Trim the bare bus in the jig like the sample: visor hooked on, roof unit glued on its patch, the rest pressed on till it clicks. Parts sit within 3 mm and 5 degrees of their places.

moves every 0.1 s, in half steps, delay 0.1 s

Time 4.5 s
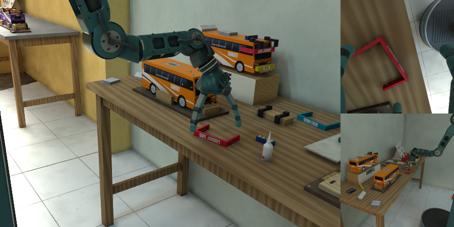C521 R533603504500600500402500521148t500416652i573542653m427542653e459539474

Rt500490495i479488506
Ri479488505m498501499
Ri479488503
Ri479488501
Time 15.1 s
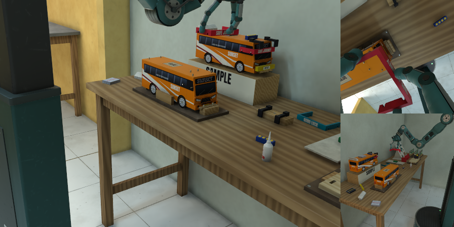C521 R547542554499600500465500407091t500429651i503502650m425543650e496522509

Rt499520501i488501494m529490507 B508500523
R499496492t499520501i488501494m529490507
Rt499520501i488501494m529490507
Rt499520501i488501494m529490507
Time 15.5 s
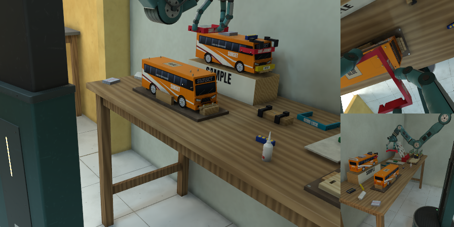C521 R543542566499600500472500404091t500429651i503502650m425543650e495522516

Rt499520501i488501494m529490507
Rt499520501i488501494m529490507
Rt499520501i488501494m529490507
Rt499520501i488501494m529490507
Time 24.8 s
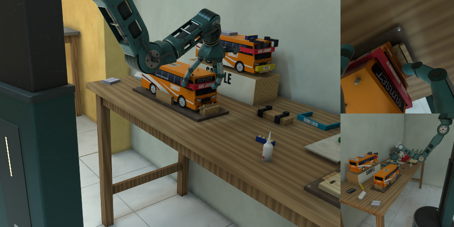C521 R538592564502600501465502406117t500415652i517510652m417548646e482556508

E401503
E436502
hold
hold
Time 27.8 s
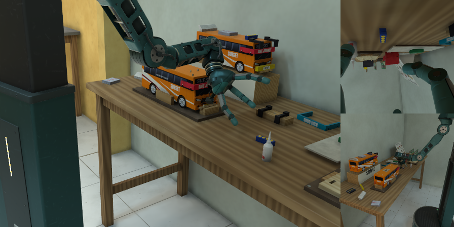C521 R566595518576547455565453559117t500415652i517510652m417548646e484554512

R496502458442464537500
R495504455442466540500
R495504452443468542500
R496502450443468542500
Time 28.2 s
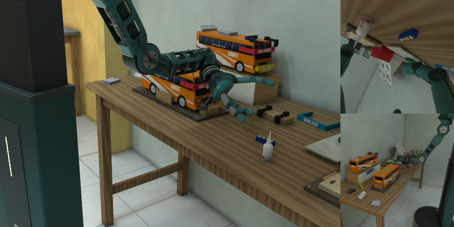C521 R565596509576549456550501587117t500415652i517510652m417548646e479558508

R494502449444468541500
R490502449442468540500
R488500452442466537500
R487500456441464534500
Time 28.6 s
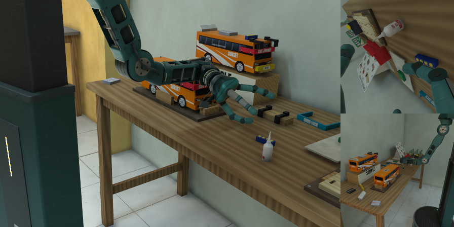C521 R563596498570552452520550584117t500415652i517510652m417548646e474561502

R483500458438464532500
R484502461437466529500
R488512465443470525500
R495522469449474523500
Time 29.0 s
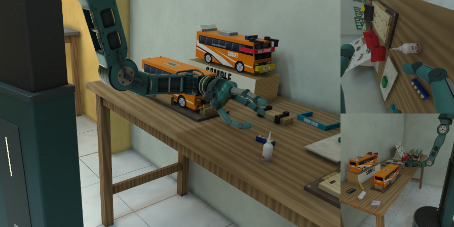C521 R560596489571547448483583553117t500415652i517510652m417548646e464565493

R503532475467480516500
R510536480481488509500
R508524489
hold
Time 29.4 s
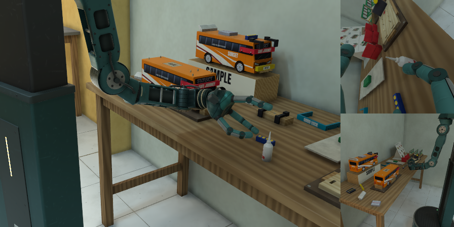C521 R561602483573542446466591525117t500415652i517510652m417548646e460566489

hold
hold
hold
Rt500504500i504503500m506497504
Rt500512504i504502499m510494505
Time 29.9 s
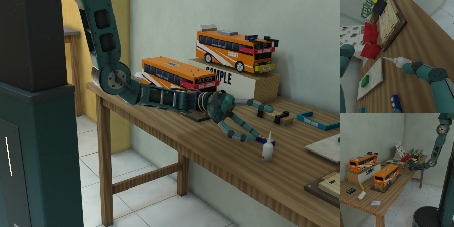C521 R561603482573542446466591525117t500416652i517510652m417548647e461566489

Rt500514504i504502499m510494505
Rt500516504i505503500m510494505
Rt500519503i506504501m510494504
Rt500519501i507504501m510494503
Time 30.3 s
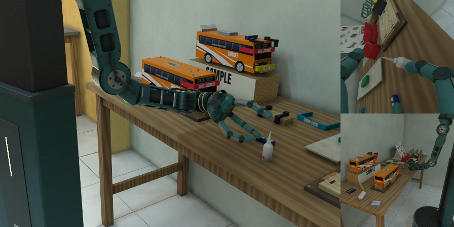C521 R561603482573542446466591525100t500434657i522513652m429541653e461566489

Rt500519500i507504501m510494503
Rt500519499i507504501m510494503
Rt500519497i506504500m510494502
Rt500519496m510494502
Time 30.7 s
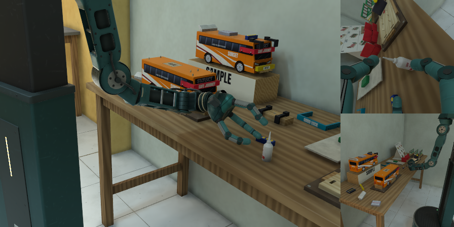C521 R561603482573542446466591525079t500459657i530518653m442534657e461566489

Rt500518495m509495501
Rt500518493m507496500
Rt500517492m505497500
Rt500516491m504498499
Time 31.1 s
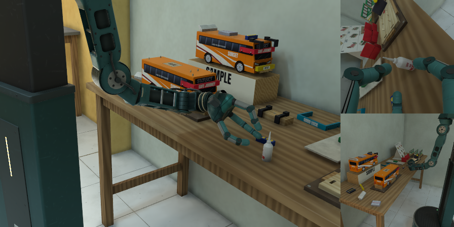C521 R561603482573542446466591525057t500483650i533519652m452528658e461566489

Rt500515490m504498499
Rt500514489m504498499
Rt500512490m504498499
Rt500510492m504498499
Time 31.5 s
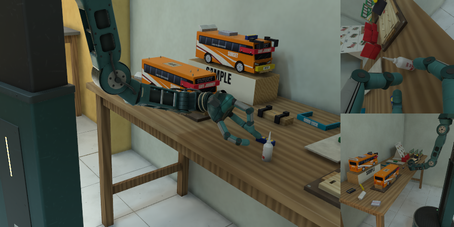C521 R561603482573542446466591525045t500503637i534519652m457525657e461566489

Rt500509493m504498499
Rt500510488m503498499
Rt500510491m503498499
Rt500509490m503498498
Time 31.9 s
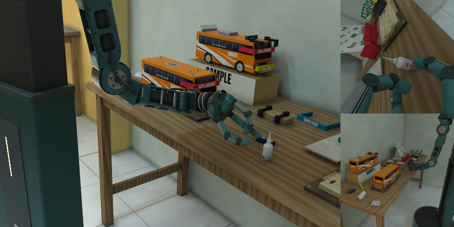C521 R561603482573542446466591525050t500516625i534519652m461522655e461566489

Rt500509490
Rm503498498
Rt500504494m503498499
Rt500502496m502499499
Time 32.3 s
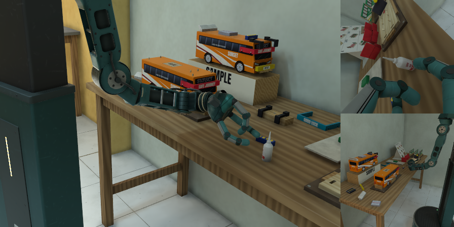C521 R561603482573542446466591525054t500526614i534519652m465520653e461566489

R501502498t500501496
R504506498t500501497
R508510496t500501497
R511514491t500500497
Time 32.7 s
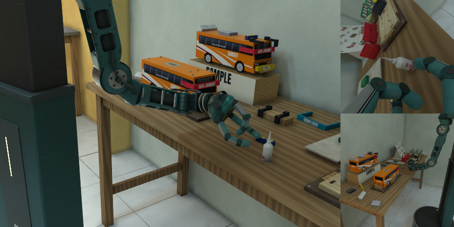C521 R562604482573542446466591525054t500528609i534519652m466519652e461566489

R517516487t500500497
R522518484t500500497
R526520481t500501497
R526518481
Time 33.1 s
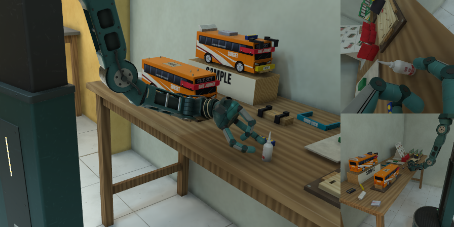C521 R566608479573542446466591524054t500528605i534519652m466519652e465565490

R524514483t500501500
R519510487t500500501
R514508490t500500502
Rt500500502
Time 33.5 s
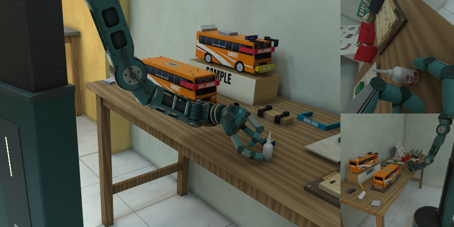C521 R570610476573542446466591525055t500529605i534519652m466519652e472564492

hold
R500500500
hold
Ri495497501m506497501
Ri496498502m504498502
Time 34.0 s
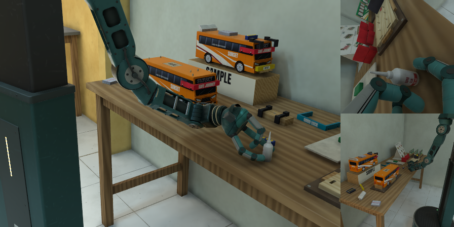C521 R571611475573542446466591525055t500529607i534519652m466519652e473563492

Ri496498502m504498502
Ri495497500m505497500
Ri494496500m507496500
Ri493496499m507496499
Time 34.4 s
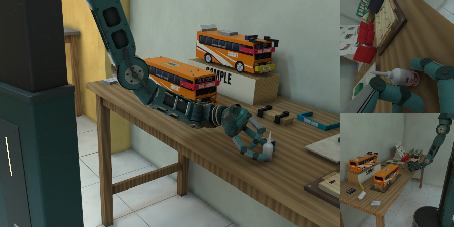C521 R571611475573542446466591525047t500529607i529517654m471517654e473563492

Ri493496499m507496499
Ri493496499m507496499
Rm505497499
Ri496498499m504498499
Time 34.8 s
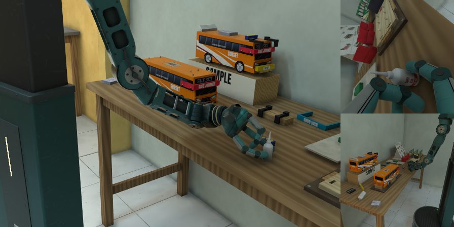C521 R571611475573542446466591525035t500529607i521512653m480512653e473563492

Ri494496498m506497498
Ri492495497m508496497
Ri491495496m509495496
R500496500i491495496m509495496
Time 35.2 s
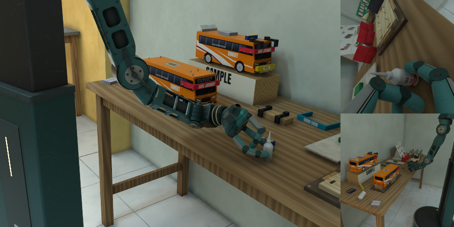C521 R571611475573542446466591525032t500529607i519511653m481511653e473563492

R499480502502498501500
R496464509506498499500i491495496
R479456536521492491500
R462456571538486485500
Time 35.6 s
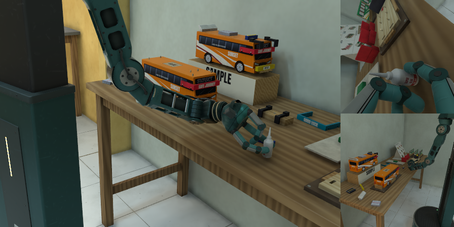C521 R571607476574543448466590526032t500529607i519511653m481511653e469564490

R445464591553482481500
R439472599562480483500
R436470599567482486500
R439464599567486492500
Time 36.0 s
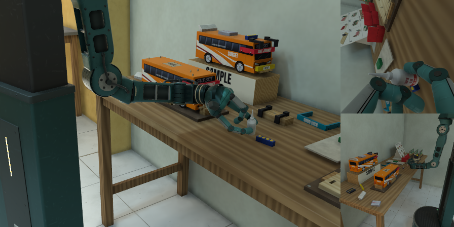C521 R560599495584548475471579554032t500529607i519511653m481511653e453567485

R443458600565490505500
R448452600562492517500
R451450603555490527500
R451450603547486534500
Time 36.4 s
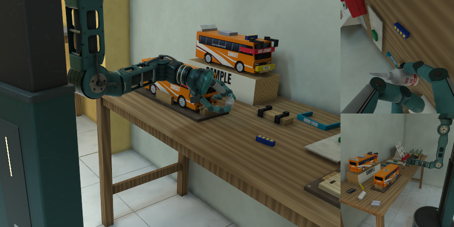C521 R547590517584554506465545582032t500529607i519511653m481511653e447567481

R446448599542482537500
R444444595541480539500
R446446596541478539500
R448452600541478539500
